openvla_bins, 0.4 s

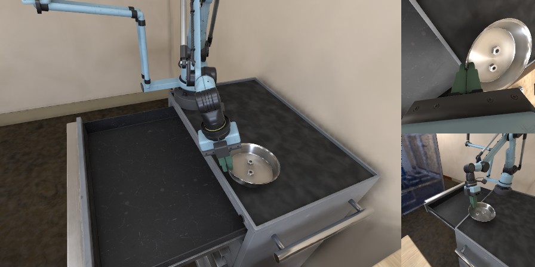R 72 85 623, 26 72 64, 96 -24 -12, 5. Camera 630, 6 -76 -65

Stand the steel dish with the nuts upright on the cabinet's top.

160 128 151 128 128 128 0
